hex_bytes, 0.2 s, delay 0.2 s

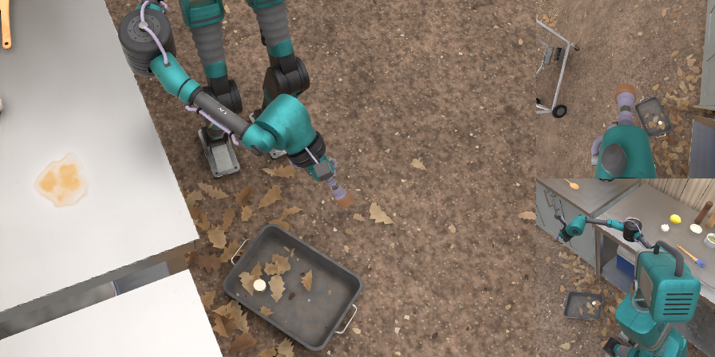R 157 1119 557, 59 67 -45, -72 19 -66, 0. Camera 2044, 2 88 47, 100 -2 0

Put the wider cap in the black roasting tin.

6F47629FD85C87F7DEFFF
